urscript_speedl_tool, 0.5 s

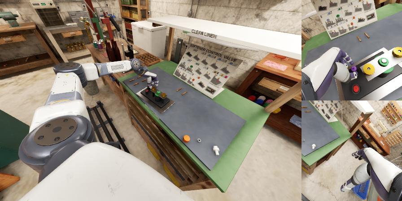R 420 206 -97, 0 100 0, 60 0 80, 96, tips 15 -12 123, 21 106 124, 4 106 125, -13 107 122, -28 104 102. L 24 481 585, 21 94 -27, -79 -1 -62, 14, tips 15 -27 124, 15 -67 126, 6 -43 72, -10 -41 66, -21 -39 59. Base. Head 37 47. Camera 1401, 0 73 68, 100 0 0

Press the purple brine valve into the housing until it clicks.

speedl(in_tool([0.000, 0.000, 0.000, 0.00, 0.00, 0.00]), a=5) # right
rq_move(0) # right
set_thumb([0.000, 0.000, 0.000]) # right
set_index([0.000, 0.000, 0.000]) # right
set_middle([0.000, 0.000, 0.000]) # right
set_ring([0.000, 0.000, 0.000]) # right
set_little([0.000, 0.000, 0.000]) # right
speedl(in_tool([0.004, -0.001, -0.007, 0.01, -0.57, -0.01]), a=5) # left
rq_move(220) # left
set_thumb([0.000, 0.000, 0.000]) # left
set_index([0.000, 0.000, 0.000]) # left
set_middle([0.000, 0.000, 0.002]) # left
set_ring([0.000, 0.000, 0.000]) # left
set_little([0.000, 0.000, 0.000]) # left
set_base([0.000, 0.000, 0.000])
set_head([0.00, 0.00])
